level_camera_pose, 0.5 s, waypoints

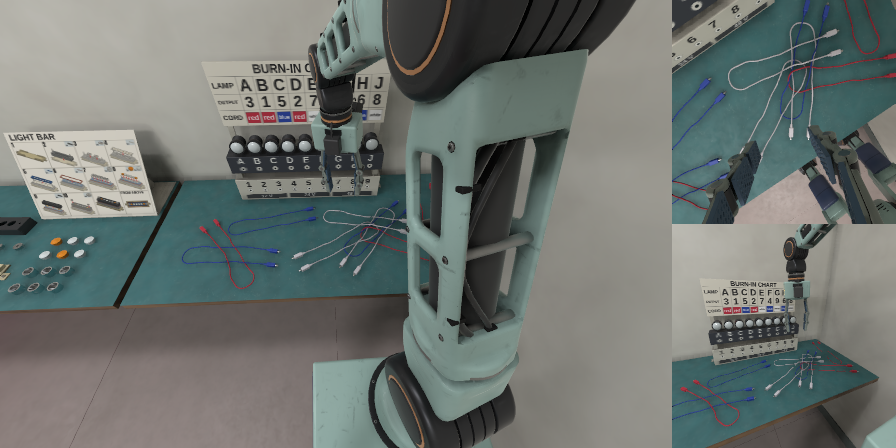R 18 434 495, 9 100 2, 96 -9 -28, 63. Camera 708, 0 77 64, 100 0 0
R505609374509600502596491472063

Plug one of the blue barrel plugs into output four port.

R487630396524597506566488426030
